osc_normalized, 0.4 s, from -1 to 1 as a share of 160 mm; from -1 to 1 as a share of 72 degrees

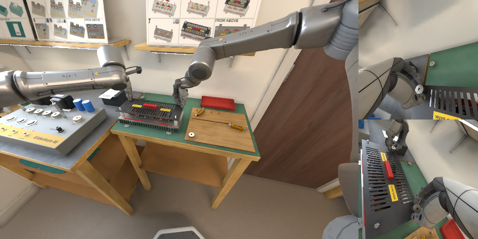R 632 -55 96, 0 0 -100, 91 41 0, 21, tips 16 33 133, 25 70 135, 7 70 135, -11 45 62. L 717 207 98, -1 0 -100, -96 -30 0, 21, tips 16 -33 134, 26 -70 135, 6 -71 136, -11 -45 62. Base. Head -5 41. Camera 142 -9 421, 75 -6 -65, -8 -100 0

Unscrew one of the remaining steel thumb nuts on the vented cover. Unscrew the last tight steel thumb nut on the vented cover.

[0.001, 0.019, 0.013, -0.003, -0.003, -0.630, 0.55, -0.002, -0.012, 0.001, 0.003, 0.014, 0.001, 0.000, 0.008, 0.002, 0.000, 0.000, 0.000, -0.005, 0.018, 0.001, -0.004, 0.000, -0.620, 0.48, -0.001, 0.023, 0.010, 0.001, -0.020, 0.001, 0.001, -0.029, 0.003, 0.000, 0.000, 0.000, -0.001, 0.000, -0.001, 0.000, 0.000]
